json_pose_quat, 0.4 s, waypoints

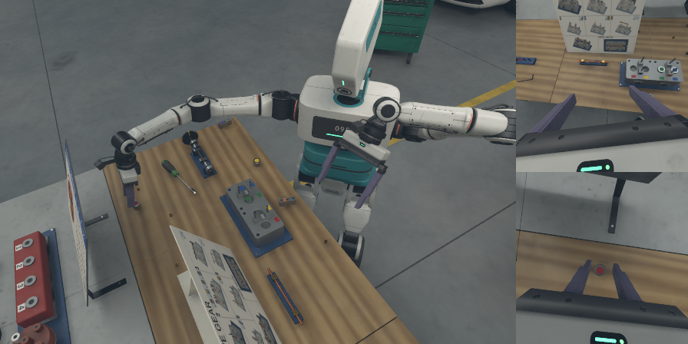R 492 -707 61, 19 -18 -97, -69 -73 0, 52. L 407 35 259, 50 -28 -82, -50 -87 0, 128. Base. Camera 1062 41 1025, -63 -25 -73, -32 95 -5
{"right": {"position": [0.492, -0.707, 0.061], "rotation": [0.048, 0.922, -0.366, 0.120], "gripper": 0.052}, "left": {"position": [0.407, 0.035, 0.259], "rotation": [0.077, 0.922, -0.247, 0.290], "gripper": 0.128}, "base": [0.000, 0.000, 0.000]}

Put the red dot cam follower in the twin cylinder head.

{"right": {"position": [0.490, -0.698, 0.039], "rotation": [0.048, 0.922, -0.365, 0.121]}}
